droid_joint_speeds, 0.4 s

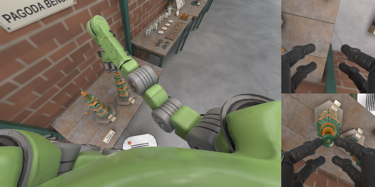R joints -32 47 49 17 121 146 -22, 577 109 436, 0 0 -100, -100 9 0, 19, tips 18 -17 147, 18 19 147, -18 14 146, -18 -13 146. L joints 74 -50 95 64 54 -140 -50, 168 503 279, 1 0 -100, -87 49 -1, 42, tips 18 29 147, 18 -29 147, -18 -28 147, -18 28 146. Torso joints 782. Base. Camera 96 -8 912, 48 -7 -87, -15 -99 0

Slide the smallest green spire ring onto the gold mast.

[0.00, -0.06, -0.06, 0.09, 0.05, -0.06, 0.05, 0.97, 0.000, 0.006, -0.001, 0.000, -0.009, -0.002, 0.000, -0.005, -0.001, 0.000, 0.005, -0.001, 0.00, 0.00, 0.00, 0.00, 0.00, 0.00, 0.00, 0.66, 0.000, 0.000, 0.000, 0.000, 0.000, 0.000, 0.000, 0.000, 0.000, 0.000, 0.000, 0.000, 0.000, 0.000, 0.000, 0.000]
